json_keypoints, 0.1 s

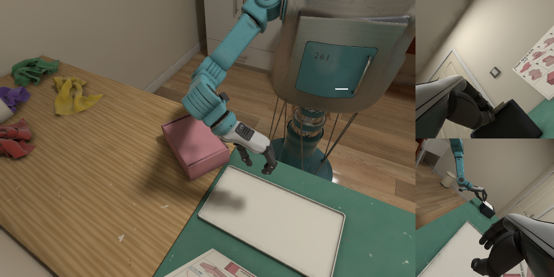R 552 -152 153, 4 20 -98, 17 96 21, 30, tips 15 25 124, 21 69 125, 4 70 126. L 569 352 81, 91 -4 -42, -42 1 -91, 0, tips 15 -39 125, 21 -51 126, 4 -53 124. Base. Camera 919 -117 664, -60 -27 -75, -35 94 -6
{"right": {"points": [548.0, -176.3, 270.5, 547.9, -175.6, 148.0, 556.5, -127.9, 158.3], "thumb": [14.8, 24.7, 124.0], "index": [20.6, 69.0, 125.4], "middle": [4.1, 69.5, 125.8]}, "left": {"points": [460.3, 356.7, 131.0, 565.0, 352.5, 71.6, 573.4, 352.3, 89.8], "thumb": [15.0, -39.3, 124.6], "index": [20.5, -51.2, 125.7], "middle": [4.1, -52.8, 124.3]}, "base": [0.0, 0.0, 0.000]}

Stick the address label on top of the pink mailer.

{"right": {"points": [548.2, -176.1, 270.3, 548.1, -175.6, 147.7, 556.7, -127.6, 158.1], "thumb": [14.7, 24.4, 124.0], "index": [20.6, 69.2, 125.5], "middle": [4.1, 69.7, 125.8]}, "left": {"points": [460.4, 357.0, 130.2, 564.8, 352.9, 70.3, 573.4, 352.6, 88.8], "thumb": [16.0, -50.8, 120.4], "index": [20.1, -46.4, 123.4], "middle": [4.1, -52.1, 124.0]}, "base": [0.0, -0.1, 0.000]}
